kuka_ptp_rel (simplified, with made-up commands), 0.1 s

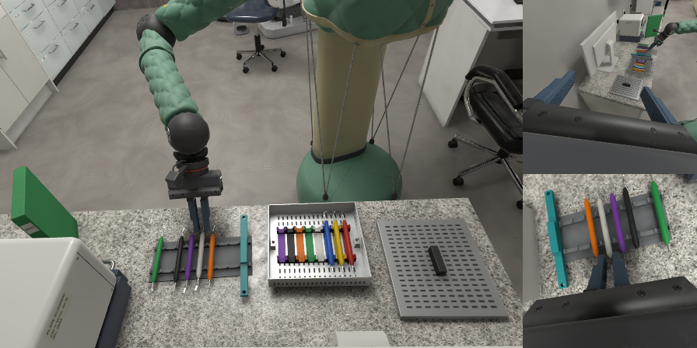R joints -43 57 36 119 49 -60 -155, 521 -709 34, 54 -14 -83, -25 -97 0, 12. L joints 54 26 -23 102 96 -79 131, 810 67 444, 10 -92 -37, -95 2 -31, 110. Torso joints 695. Base. Camera 955 -644 643, -65 13 -75, 28 96 -8

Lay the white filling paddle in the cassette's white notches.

R: PTP_REL {A1 0.11, A2 0.10, A3 -0.19, A4 -0.22, A5 0.00, A6 0.16, A7 -0.01}
